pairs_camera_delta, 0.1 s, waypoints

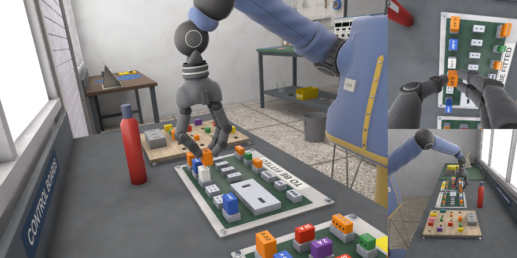R 28 49 742, 13 94 31, 94 -21 26, 17, tips 0 -20 176, 15 20 178, -15 20 177. Base. Camera 1330, -11 -95 -30

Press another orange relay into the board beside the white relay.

position x=+9 y=+29 z=-19 rotation rx=-0.3 ry=+0.1 rz=+1.3 grip=-15 thumb thumb_x=+0 thumb_y=+25 thumb_z=-12 index index_x=+0 index_y=-20 index_z=-8 middle middle_x=+0 middle_y=-20 middle_z=-7 | base forward=+0 left=+1 turn_left=+0.0
